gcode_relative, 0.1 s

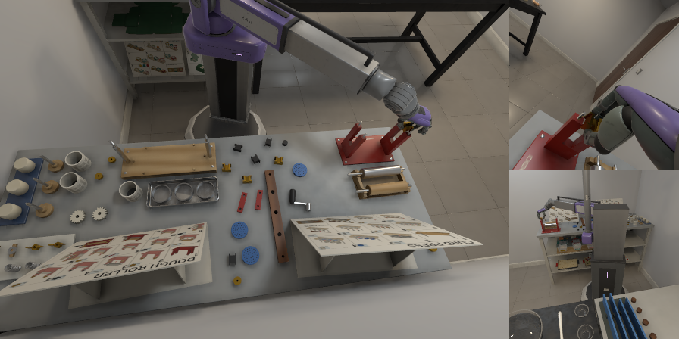R 376 792 1023, -6 20 -98, -21 95 21, 19, tips 14 29 121, 21 62 123, 4 65 122, -13 83 120, -28 85 106. Base. Camera 992 272 1705, -44 -1 -90, -16 98 7

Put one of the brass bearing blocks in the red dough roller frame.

G91 G1 X0.0 Y1.0 Z-1.1 A-2.4 B-0.7 C0.0 S4.1
